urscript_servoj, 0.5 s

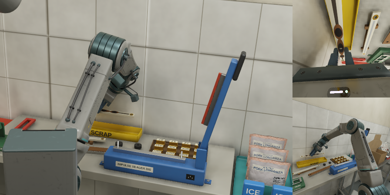R joints 37 37 19 87 28 53 70, 654 -127 949, 33 46 -83, -92 35 -17, 17. Torso joints 450. Base. Camera -885 -93 1602, 92 -13 -36, -12 -99 5
servoj([0.6374, 0.6419, 0.3324, 1.5104, 0.4881, 0.9221, 1.2156])
rq_move(216)
set_torso([0.450])
set_base([0.000, 0.000, 0.0000])

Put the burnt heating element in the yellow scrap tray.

servoj([0.6379, 0.6720, 0.3378, 1.5303, 0.4996, 0.8665, 1.1800])
rq_move(255)
set_base([0.000, 0.000, -0.0005])
